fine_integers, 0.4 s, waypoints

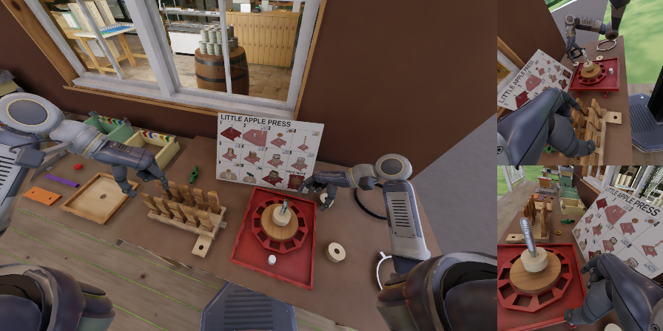R 387 -222 138, -28 33 -90, 75 66 1, 50, tips 15 2 124, 15 91 125, 6 43 74, -10 40 66, -21 39 59. L 349 250 274, -24 -6 -97, -26 97 1, 42, tips 15 -8 124, 15 -86 126, 6 -43 74, -10 -40 66, -22 -39 60. Base. Camera 110 -2 640, 65 -2 -76, -2 -100 0
38730,-22205,13755,-11157,-24871,-2665,4958,1492,229,12428,1472,9062,12539,642,4312,7409,-986,4029,6585,-2125,3918,5938,34858,25008,27449,3818,-28689,391,4156,1543,-779,12444,1495,-8555,12561,625,-4316,7379,-977,-4026,6592,-2152,-3907,5964,0,0,0

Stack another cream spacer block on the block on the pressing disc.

44166,-33411,5405,-11351,-25322,-2293,4976,1500,201,12432,1474,9021,12538,645,4315,7354,-990,4013,6578,-2070,3878,5966,34862,24969,27457,3816,-28688,384,4171,1538,-789,12445,1499,-8559,12560,627,-4332,7328,-979,-4032,6600,-2134,-3902,5967,-12,-1,-1
